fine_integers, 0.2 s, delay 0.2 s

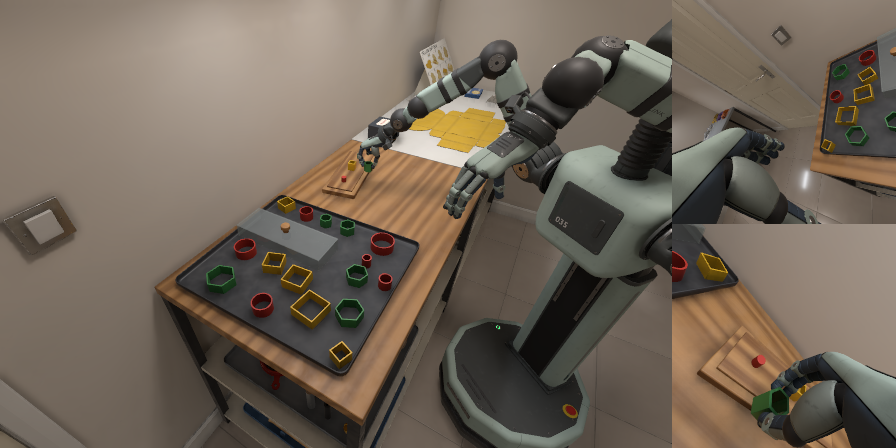R 422 -562 960, 0 0 -100, 60 -80 0, 23, tips 13 21 104, 20 56 105, 6 56 105, -9 35 47. L 519 40 1224, 0 0 -100, -100 0 0, 81, tips 13 10 103, 18 -89 104, 3 -89 105, -11 -90 102. Base. Camera 895 395 1547, -27 -73 -63, -94 35 0
42187,-56234,95960,29751,9966,45,2258,1296,2115,10421,2034,5633,10523,562,5633,10490,-852,3546,4704,51908,3963,122420,-22212,22216,41,8060,1262,1029,10332,1774,-8900,10427,335,-8949,10526,-1055,-9013,10209,0,0,0

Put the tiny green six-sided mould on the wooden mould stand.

39671,-66014,95994,30370,7655,68,787,1381,3231,10164,1931,5129,10338,525,5115,10309,-849,3510,4776,51902,3959,122435,-22213,22211,40,8060,1262,1029,10332,1774,-8900,10427,335,-8949,10526,-1055,-9013,10209,13,20,1
